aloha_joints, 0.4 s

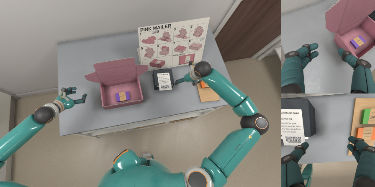R joints 74 81 -60 95 -91 83 -57, 503 -384 985, 15 -2 -99, -1 -100 1, 102, tips 0 -60 146, 12 59 147, -12 59 147. L joints 82 87 -76 117 -101 36 -66, 530 226 1024, 58 -40 -71, -57 -82 1, 50, tips 0 34 145, 12 -33 146, -12 -33 146. Torso joints 481. Base. Camera 203 -45 1852, 30 -7 -95, -18 -98 1
[1.431, 1.515, -1.318, 2.048, -1.757, 0.628, -1.156, 0.40, 0.000, 0.034, 0.145, 0.012, -0.033, 0.146, -0.012, -0.033, 0.146, 1.297, 1.408, -1.053, 1.661, -1.580, 1.451, -0.997, 0.81, 0.000, -0.060, 0.146, 0.012, 0.059, 0.147, -0.012, 0.059, 0.147, 0.481, 0.000, 0.000, 0.000]

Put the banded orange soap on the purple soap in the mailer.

[1.431, 1.514, -1.318, 2.047, -1.758, 0.629, -1.155, 0.40, 0.000, 0.034, 0.145, 0.012, -0.033, 0.146, -0.012, -0.033, 0.146, 1.205, 1.503, -1.032, 1.430, -1.515, 1.403, -1.325, 0.80, 0.000, -0.060, 0.146, 0.012, 0.059, 0.147, -0.012, 0.059, 0.146, 0.481, 0.000, 0.000, 0.000]
